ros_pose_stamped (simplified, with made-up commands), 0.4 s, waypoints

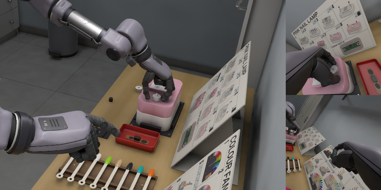R 329 -200 293, 35 33 -88, 64 60 48, 0, tips 32 78 95, 26 110 122, 5 41 64, -11 37 59, -27 36 54. L 325 325 115, -1 -1 -100, -94 -34 1, 35, tips 15 -22 125, 23 -72 126, 5 -72 126, -11 -40 66, -27 -38 59. Base. Camera 539 -686 759, -21 82 -53, 95 30 10
right_pose: {position: {x: 0.3292, y: -0.2003, z: 0.2926}, orientation: {x: 0.386, y: 0.888, z: 0.228, w: 0.100}}
right_gripper: {position: 0.0000}
right_thumb: {thumb_x: 0.0325, thumb_y: 0.0778, thumb_z: 0.0948}
right_index: {index_x: 0.0264, index_y: 0.1101, index_z: 0.1218}
right_middle: {middle_x: 0.0050, middle_y: 0.0405, middle_z: 0.0638}
right_ring: {ring_x: -0.0112, ring_y: 0.0374, ring_z: 0.0586}
right_little: {little_x: -0.0268, little_y: 0.0360, little_z: 0.0543}
left_pose: {position: {x: 0.3251, y: 0.3246, z: 0.1154}, orientation: {x: 0.818, y: -0.576, z: 0.001, w: 0.008}}
left_gripper: {position: 0.0346}
left_thumb: {thumb_x: 0.0152, thumb_y: -0.0220, thumb_z: 0.1245}
left_index: {index_x: 0.0227, index_y: -0.0717, index_z: 0.1257}
left_middle: {middle_x: 0.0050, middle_y: -0.0716, middle_z: 0.1255}
left_ring: {ring_x: -0.0113, ring_y: -0.0399, ring_z: 0.0661}
left_little: {little_x: -0.0271, little_y: -0.0378, little_z: 0.0590}
base: {forward: 0.0000, left: 0.0000, turn_left: 0.000}

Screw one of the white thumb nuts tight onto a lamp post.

right_pose: {position: {x: 0.3292, y: -0.2002, z: 0.2925}, orientation: {x: 0.386, y: 0.888, z: 0.228, w: 0.100}}
right_thumb: {thumb_x: 0.0324, thumb_y: 0.0786, thumb_z: 0.0947}
right_index: {index_x: 0.0267, index_y: 0.1102, index_z: 0.1217}
right_middle: {middle_x: 0.0050, middle_y: 0.0405, middle_z: 0.0637}
right_ring: {ring_x: -0.0111, ring_y: 0.0372, ring_z: 0.0584}
right_little: {little_x: -0.0267, little_y: 0.0360, little_z: 0.0542}
left_pose: {position: {x: 0.3274, y: 0.3244, z: 0.1152}, orientation: {x: 0.979, y: -0.205, z: 0.001, w: 0.003}}
left_thumb: {thumb_x: 0.0152, thumb_y: -0.0217, thumb_z: 0.1245}
left_index: {index_x: 0.0227, index_y: -0.0725, index_z: 0.1257}
left_middle: {middle_x: 0.0050, middle_y: -0.0724, middle_z: 0.1256}
left_ring: {ring_x: -0.0113, ring_y: -0.0397, ring_z: 0.0660}
left_little: {little_x: -0.0273, little_y: -0.0379, little_z: 0.0587}
base: {forward: 0.0000, left: 0.0001, turn_left: 0.000}
